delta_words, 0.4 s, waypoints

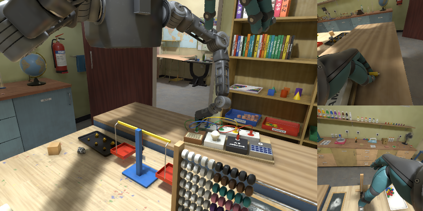R 128 -27 369, 39 89 22, 53 -1 -85, 96, tips 15 -12 123, 21 106 124, 4 106 125, -13 107 122. L 274 520 1179, 3 92 40, 100 1 -10, 1, tips 15 -36 124, 16 -58 125, 7 -44 66, -10 -41 58. Base. Camera 539, 1 33 95, 100 -2 0

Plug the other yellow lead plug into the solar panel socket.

R right 0 L up 6 close 1t503484495i502516493m500499497r500499498 B500500500
